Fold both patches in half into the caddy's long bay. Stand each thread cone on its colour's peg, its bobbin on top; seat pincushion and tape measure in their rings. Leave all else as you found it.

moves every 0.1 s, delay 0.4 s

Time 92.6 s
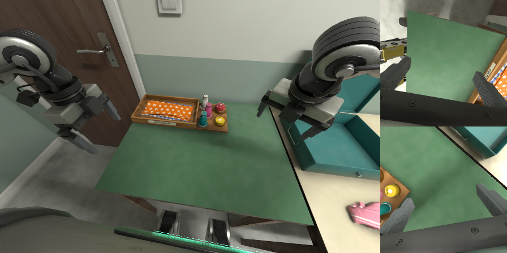C550 R566569309521596521570500428110e614501261 L440575306510599499515500599110e376529266 E509550

hold
hold
hold
hold
hold
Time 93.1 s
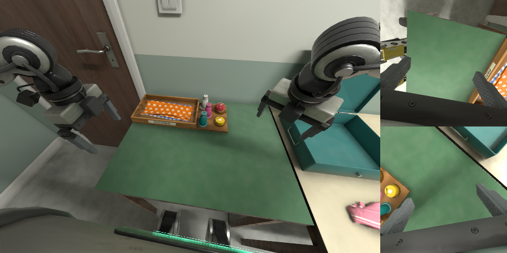C550 R566569309521596520570500428110e614501261 L440575306510599499515500599110e376529266 E509550

done
